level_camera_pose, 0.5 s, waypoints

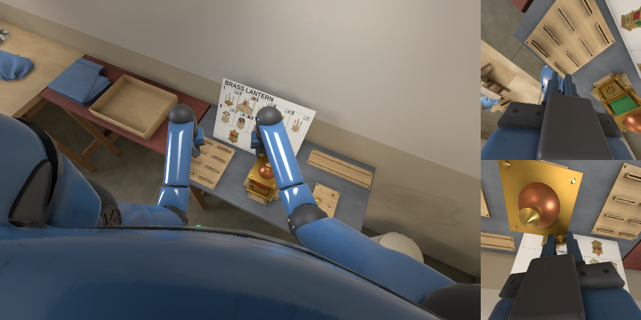R 85 754 407, 0 100 1, -100 0 7, 24. L -179 759 419, 0 100 0, 98 0 18, 13. Base. Camera 948, 0 89 45, 100 0 0
R521688352500600501400500507024 L455690355500600500598500518013 B500500500

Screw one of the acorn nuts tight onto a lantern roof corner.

R521689352501600500455500589020
